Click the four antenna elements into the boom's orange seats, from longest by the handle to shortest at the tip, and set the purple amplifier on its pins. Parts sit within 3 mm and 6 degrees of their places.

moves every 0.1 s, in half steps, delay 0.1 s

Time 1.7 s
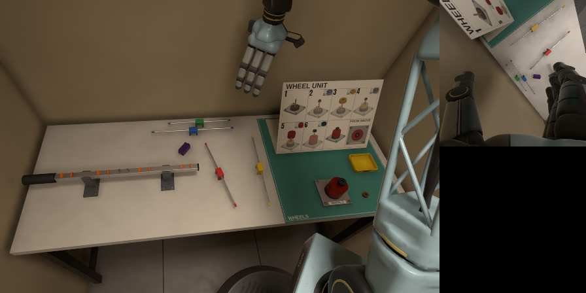C555 R545641425500600500450500414153t500408676i530590678m500590678r470590678e572520326

hold
hold
R498504500
R480522500500496500500t500503500i500496500m500496500r500496500
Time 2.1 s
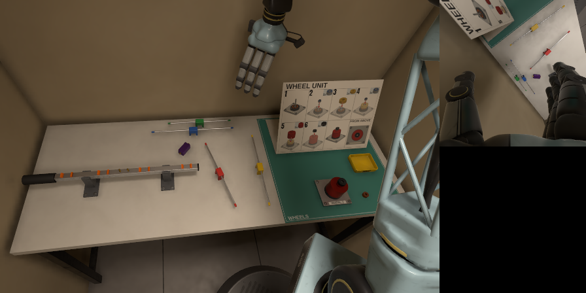C555 R545641425500600500450500414153t500408676i530590678m500590678r470590678e573520326

R461546502500492500500t500507500i500493500m500493500r500493500
R446566503498486500500t500510500i500490500m500490500r500490500
R438576504498480502500t500511500i500490500m500490500r500490500
R434580505500478502500t500509499i500490499m500490499r500490499
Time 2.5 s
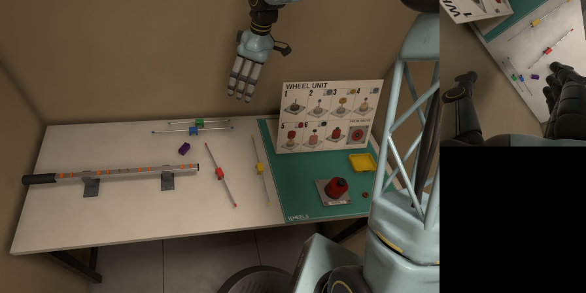C555 R536652425500600499456499410142t500416676i530581679m500581679r470581679e570524331

R434580503500478502500t500508499i500490499m500490499r500490499
R434582503500478502500t500506500i500489500m500489500r500489500
R434582503500478502500t500506500i500489500m500489500r500489500
R434580503500478500500t500507500i500489500m500489500r500489500
